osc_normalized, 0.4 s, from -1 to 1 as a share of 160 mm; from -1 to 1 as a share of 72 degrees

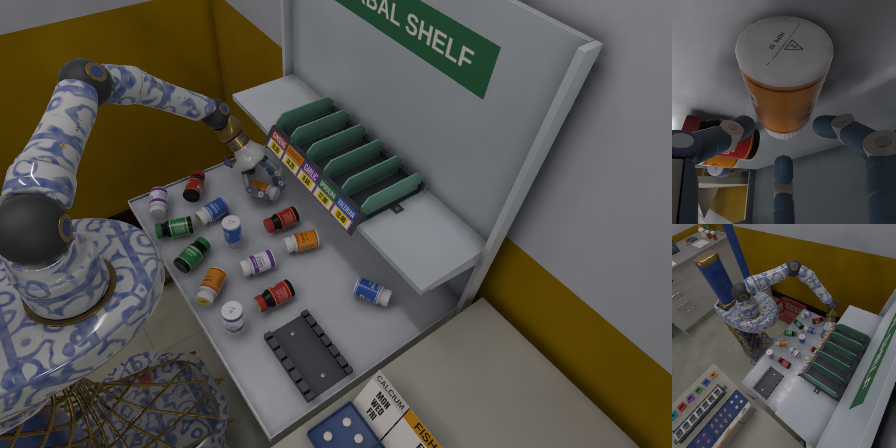R 595 171 792, 34 -53 -78, 94 13 31, 48, tips 0 -38 147, 32 19 146, -19 10 146. Base. Camera 142 -658 1728, 42 50 -76, 81 -59 5

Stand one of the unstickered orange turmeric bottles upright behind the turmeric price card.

[0.017, -0.022, -0.080, -0.001, 0.008, -0.010, 0.32, 0.000, 0.000, 0.000, 0.000, 0.000, 0.000, 0.000, 0.000, 0.000, 0.000, 0.000, 0.000]
